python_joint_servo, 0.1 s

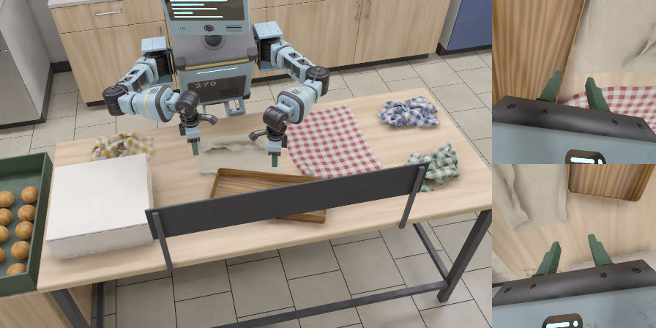R joints 129 32 -83 93 98 -100 -27, 531 -146 180, 0 1 -100, 100 -1 0, 50. L joints 123 26 -87 77 92 -95 -55, 597 151 112, -1 0 -100, -96 28 1, 44. Torso joints 364. Base. Camera 1833 -159 1386, -69 11 -71, 19 98 -3
right.servo_j([2.254, 0.554, -1.451, 1.628, 1.719, -1.754, -0.465])
right.gripper.move(0.050)
left.servo_j([2.147, 0.454, -1.513, 1.348, 1.602, -1.665, -0.961])
left.gripper.move(0.044)
torso.move(0.364)
base.move(0.000, 0.000, 0.000)

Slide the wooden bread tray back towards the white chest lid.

left.servo_j([2.129, 0.409, -1.518, 1.287, 1.580, -1.642, -1.052])
